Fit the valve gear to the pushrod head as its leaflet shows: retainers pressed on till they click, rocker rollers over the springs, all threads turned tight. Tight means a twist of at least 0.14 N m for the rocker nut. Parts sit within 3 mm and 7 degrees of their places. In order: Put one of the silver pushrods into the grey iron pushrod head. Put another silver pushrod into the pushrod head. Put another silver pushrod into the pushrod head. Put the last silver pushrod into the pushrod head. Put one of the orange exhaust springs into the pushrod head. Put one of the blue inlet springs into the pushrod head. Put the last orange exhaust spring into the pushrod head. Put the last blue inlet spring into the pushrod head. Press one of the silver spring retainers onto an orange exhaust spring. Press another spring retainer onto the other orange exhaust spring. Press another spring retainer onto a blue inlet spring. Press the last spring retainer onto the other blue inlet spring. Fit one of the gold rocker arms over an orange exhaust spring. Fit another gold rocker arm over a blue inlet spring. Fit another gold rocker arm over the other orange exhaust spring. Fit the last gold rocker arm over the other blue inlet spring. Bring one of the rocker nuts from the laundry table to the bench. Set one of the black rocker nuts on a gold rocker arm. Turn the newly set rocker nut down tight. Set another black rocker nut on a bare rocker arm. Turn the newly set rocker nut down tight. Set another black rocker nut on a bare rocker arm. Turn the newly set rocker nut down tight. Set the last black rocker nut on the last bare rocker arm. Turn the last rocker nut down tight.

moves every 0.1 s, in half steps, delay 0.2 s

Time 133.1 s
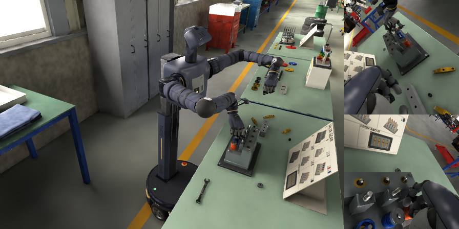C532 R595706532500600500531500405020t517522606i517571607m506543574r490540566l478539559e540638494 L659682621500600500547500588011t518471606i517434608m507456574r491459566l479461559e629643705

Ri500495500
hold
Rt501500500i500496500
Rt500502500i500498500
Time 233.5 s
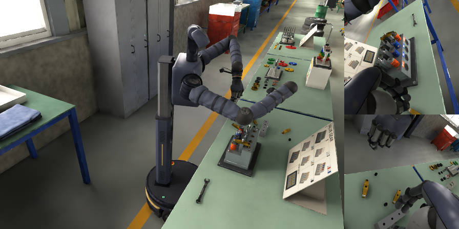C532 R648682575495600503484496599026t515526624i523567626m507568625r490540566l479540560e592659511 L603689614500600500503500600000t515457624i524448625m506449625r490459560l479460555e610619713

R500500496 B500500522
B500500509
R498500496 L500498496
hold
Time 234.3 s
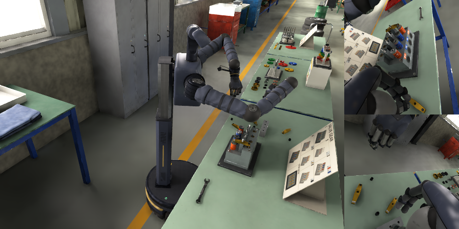C532 R651682587495600503475496597026t515526624i523567626m507568625r490540566l479540560e603659520 L603689621500600500494500600000t515457624i524448625m506449625r490459560l479460555e599619722

R514504502500524500500 L513496546500498500500
R522506505500538498500 L518494571
R525508507498548498500 L523492591500498500500
R530510506498556500500 L528490606500496500500e416540579
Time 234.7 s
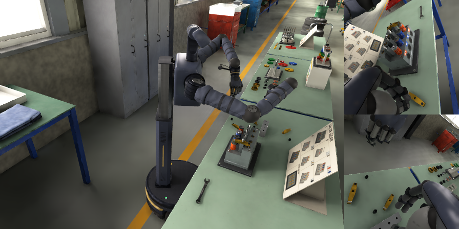C532 R654682587495600503488496599028t515525624i523568626m507568625r490540566l479540560e602659519 L605688628500600500493500600000t515457624i524448625m506449625r490459560l479460555e596621727

R534510506500562500500 L533490615500496500500e409538570
R536512504500566498500 L534490619502496500500
R538512505498566498500 L532490619502496500500
R537512507498564498500 L534490619502496500500
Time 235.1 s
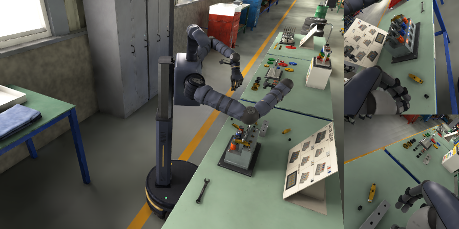C532 R661685588497600504532497595028t515525624i523568626m507569626r490540566l479540560e600660515 L612686652500600499490501600000t515457624i524448625m506449625r490459560l479460555e578631745

R537512509498564498500e502488500 L536492621502496500500
R537512507498566500500 L534490619502496500500
R537514507500566500500 L534490617502496500500
R536518506500566498500 L531490609
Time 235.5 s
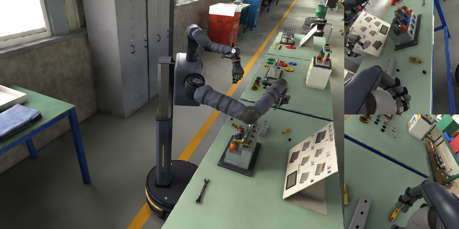C532 R669688589500600503574498568028t515525624i523568626m507569626r490540566l479540560e599658514 L619684679500600500487501599000t515457624i524448625m506449625r490459560l479460555e560640753

R536518506498566500500 L527492594502496500500
R537520507498566500500 L522494571
R537524507498566500500 L516496550
R538530505498566502500e529502562 L509498527
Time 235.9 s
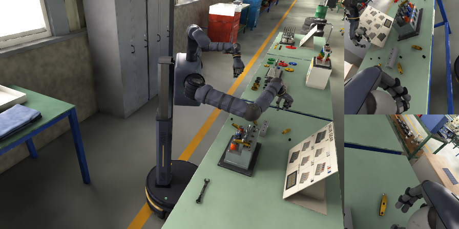C532 R678691591501600503597499524028t515525624i523568626m507569626r490540566l479540560e603658520 L625682701500600500484501599000t515457624i524448625m506449625r490459560l479460555e553644755

R538534505498566502500e530498570
R537538507498566502500
R536546506498566502500
R536562506498566502500
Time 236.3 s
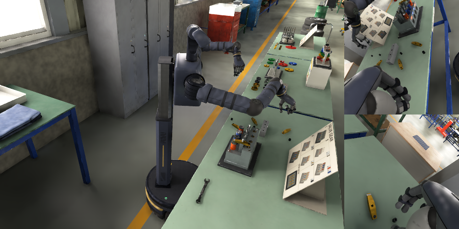C532 R686698592501600501596499474028t515525624i523568626m507569626r490540566l479540560e610658533 L627682706500600500484500599000t515457624i524448625m506449625r490459560l479460555e553644755

R536578506498564500500
R528590505498550500500
R518592502500534502500
R508578499500520500500
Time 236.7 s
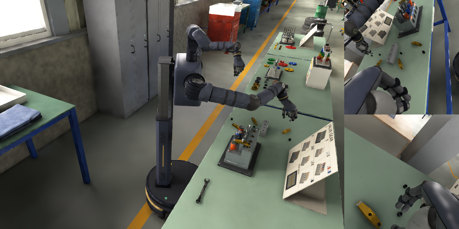C532 R694713593500600500573500432028t515525624i523568626m507569626r490540566l479540560e614662554 L627682706500600500484500599000t515457624i524448625m506449625r490459560l479460555e553644755

R500558500
R498532500
hold
hold
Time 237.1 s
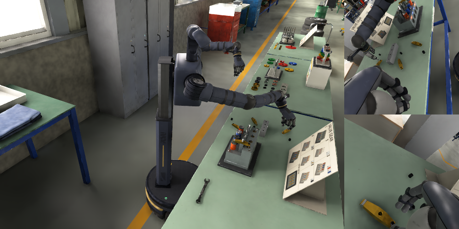C532 R696728593500600500564500423028t515525624i523568626m507569626r490540566l479540560e612669568 L627682706500600500484500599000t515457624i524448625m506449625r490459560l479460555e553644755

hold
R500514500
R498528500500502502500
R498530500
R500526500
